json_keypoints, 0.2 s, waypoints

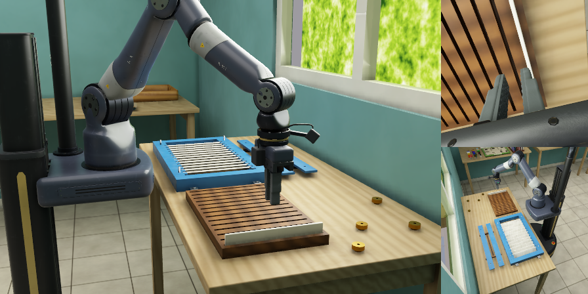R 382 -411 91, 1 0 -100, 0 -100 0, 18. Base. Camera 5 -1312 448, 27 93 -24, 96 -28 0
{"arm": {"points": [381.6, -411.4, 210.7, 382.3, -392.4, 90.7, 382.1, -430.4, 90.7]}, "base": [0.0, 0.0, 0.000]}

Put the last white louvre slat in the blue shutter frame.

{"arm": {"points": [381.6, -428.4, 181.0, 382.3, -409.3, 61.0, 382.1, -447.3, 61.0]}, "base": [0.2, 0.0, 0.000]}
